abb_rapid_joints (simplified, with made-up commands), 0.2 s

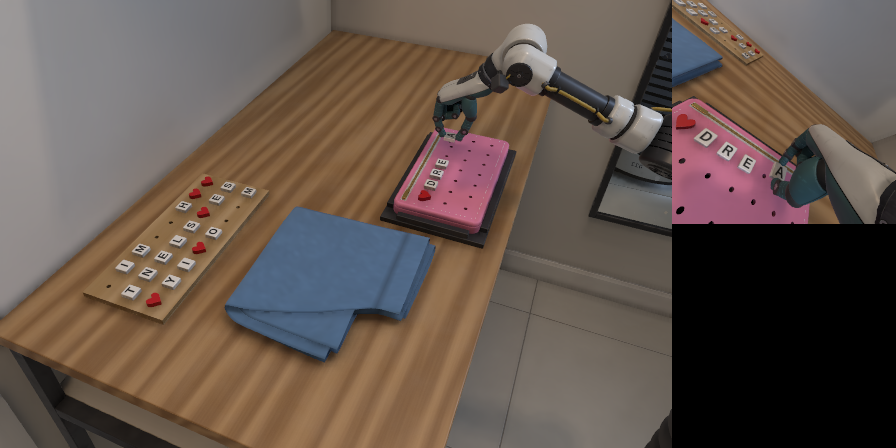R joints 34 59 81 50 -76 7, 522 -608 98, 1 0 -100, 96 -26 1, 10, tips 15 28 125, 15 62 125, 6 45 63, -10 42 56, -22 42 51. Torso joints 259. Base. Camera 610 421 710, 11 -75 -65, -99 -15 0
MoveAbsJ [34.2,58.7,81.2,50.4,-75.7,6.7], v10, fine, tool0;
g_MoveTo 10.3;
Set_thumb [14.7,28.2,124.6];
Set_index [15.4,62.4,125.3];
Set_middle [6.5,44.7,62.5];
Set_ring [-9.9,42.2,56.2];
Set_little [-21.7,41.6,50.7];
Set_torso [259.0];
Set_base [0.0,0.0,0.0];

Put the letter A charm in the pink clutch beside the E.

MoveAbsJ [33.8,56.2,79.6,47.9,-75.2,6.8], v150, fine, tool0;
g_MoveTo 0.0;
Set_thumb [16.0,38.0,122.4];
Set_index [17.2,53.9,123.2];
Set_middle [6.5,44.7,62.4];
Set_ring [-10.0,42.4,56.2];
Set_little [-20.9,40.9,51.1];
Set_base [0.1,-0.1,0.0];
